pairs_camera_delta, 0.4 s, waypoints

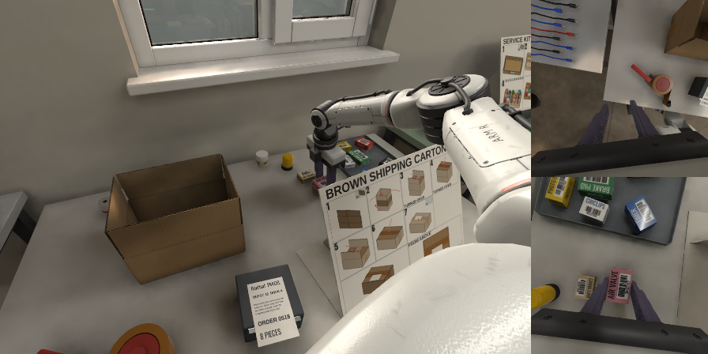R 197 20 816, 16 69 70, 43 59 -68, 47. L -416 187 153, 0 76 65, 78 -40 48, 49. Base. Head -38 40. Camera 578, 0 -76 -65

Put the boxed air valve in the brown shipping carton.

R: position x=-107 y=-51 z=-110 rotation rx=-0.4 ry=+1.3 rz=+1.4 grip=-8 | L: position x=+0 y=+0 z=+0 | base forward=+0 left=+0 turn_left=+0.0
